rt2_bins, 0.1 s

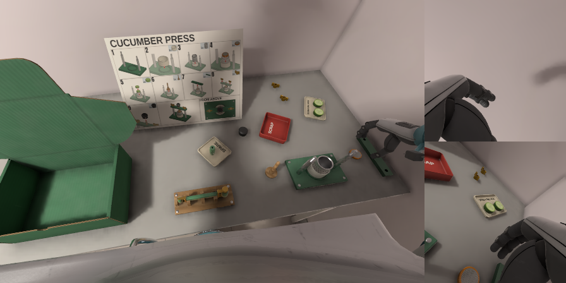R 354 -537 65, 0 0 -100, 100 -1 0, 58, tips 15 10 125, 21 83 126, 4 83 126. L 580 60 601, 42 -11 -90, -87 22 -44, 96, tips 15 12 123, 21 -106 124, 4 -106 125. Base. Camera 125 -9 560, 52 -6 -85, -12 -99 0

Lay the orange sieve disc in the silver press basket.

0 128 128 127 129 128 128 100 128 128 128 128 128 128 128 128 128 128 128 128 128 128 128 0 128 128 128 128 128 128 128 128 128 128 128 128
